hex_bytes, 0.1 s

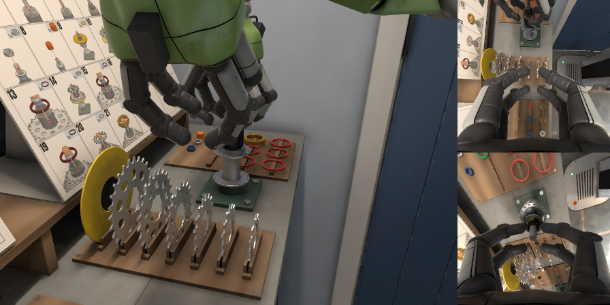R 0 181 505, 0 100 0, 85 0 -53, 23, tips 18 -19 131, 18 19 131, -18 18 130, -18 -19 130. L -23 110 320, 13 85 52, 97 0 -24, 12, tips 18 14 147, 18 -14 146, -18 -14 146, -18 14 146. Base. Camera 300, 1 41 91, 100 -2 0

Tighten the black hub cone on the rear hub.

8048307FE7FE802566D1F800800800800800800800800800800800800800800800800800800E6F800800800800800800800800800800800800800800800
